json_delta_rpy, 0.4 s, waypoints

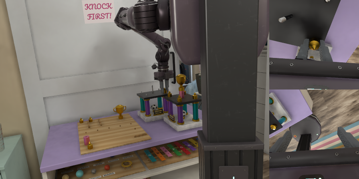R 407 -178 336, 0 0 -100, 0 -100 0, 110. L 536 178 170, 0 0 -100, 57 -82 0, 24. Base. Camera -740 181 459, 97 14 -21, 12 -99 -9

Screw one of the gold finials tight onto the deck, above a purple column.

{"right": {"position": {"x": -0.5, "y": 0.8, "z": -0.2}}, "left": {"position": {"x": 1.6, "y": 0.6, "z": -0.1}, "rotation": {"roll": 0.0, "pitch": 0.1, "yaw": -48.1}, "grip": 0.11}, "base": {"forward": 0.0, "left": 0.1, "turn_left": 0.0}}
